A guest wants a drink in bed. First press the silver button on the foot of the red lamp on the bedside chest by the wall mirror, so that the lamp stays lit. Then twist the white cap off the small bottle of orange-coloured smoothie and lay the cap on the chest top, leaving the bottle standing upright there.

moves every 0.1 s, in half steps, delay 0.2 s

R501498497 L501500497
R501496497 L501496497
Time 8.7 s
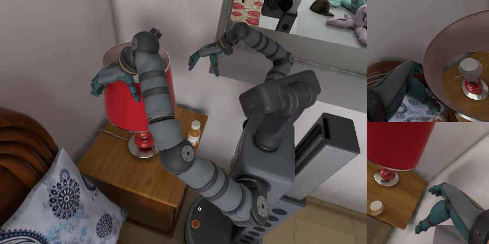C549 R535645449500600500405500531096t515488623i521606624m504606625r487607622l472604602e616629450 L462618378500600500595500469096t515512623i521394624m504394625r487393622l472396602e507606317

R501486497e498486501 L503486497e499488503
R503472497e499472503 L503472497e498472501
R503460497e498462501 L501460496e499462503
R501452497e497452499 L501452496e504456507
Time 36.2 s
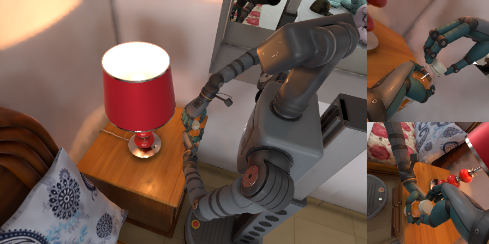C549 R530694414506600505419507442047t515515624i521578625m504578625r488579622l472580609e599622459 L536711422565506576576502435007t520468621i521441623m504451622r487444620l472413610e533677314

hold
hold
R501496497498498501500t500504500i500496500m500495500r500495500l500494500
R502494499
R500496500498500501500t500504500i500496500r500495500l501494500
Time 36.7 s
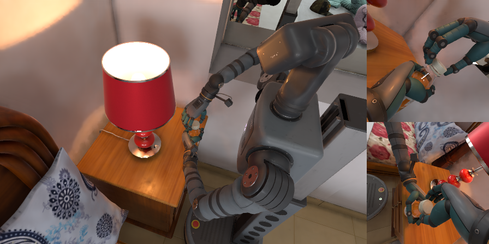C549 R530694414506600504419507441047t515516624i521578625m504578625r488579622l472580609e599622459 L536711422565506576576502435007t520468621i521441623m504451622r487444620l472413610e533677314

Rt500504500i500496500m500495500r500494500l501494500
R501498497500498500500t500499500i500496500r500495500l500495500
Ri500496500m500496500r500494500l500495500
Ri500496500m500501500r500494500l500495500
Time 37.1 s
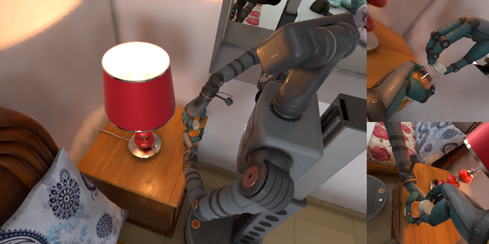C549 R530694414505600503420506441037t515520624i521572625m504572625r488571622l473572609e599622459 L536711422565506576576502435007t521468621i521441623m504451622r487444620l472413610e533677314

R500500500t500506500i500498500m500499500r500497500l500498500
Rt501520496i500492498m500495498
Rt502526494i499488497m500493498
Rt501520495i499489497m500494498
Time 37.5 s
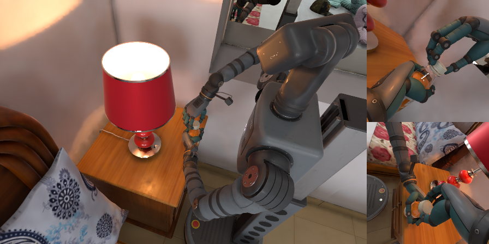C549 R530694414505600503420506440036t515520624i521570626m504571625r488566622l472567609e599622459 L537711422565506576576502435007t520468621i521441623m504451622r487444620l472413610e533677314

Rt502522495i499487497m500493498
Rt501511498i500493499m500496499
R501500497503502501500t501500500i501500500m501500500
R502500499503504501500t500499500i500501500m500501500r500501500l500501500
Rt500499500i500502500m500502500r500502500l500502500
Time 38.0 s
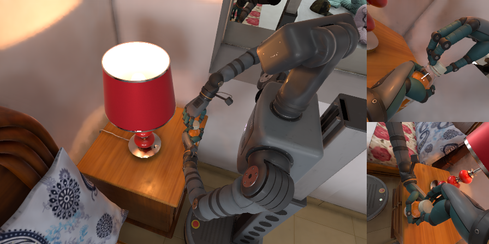C549 R530694414505600503420506440034t515522624i521571626m504571625r488566622l472568609e599622459 L536711422565506576576501435007t521468621i521441623m504451622r487445620l472413610e532677314

R500500500t500498500i499502500m500502500r500503500l500503500
R498500501t500498500i500503500m500503500r500503500l500503500
Rt500498500
Rt500499500i500502500m500502500r500503500l500503500
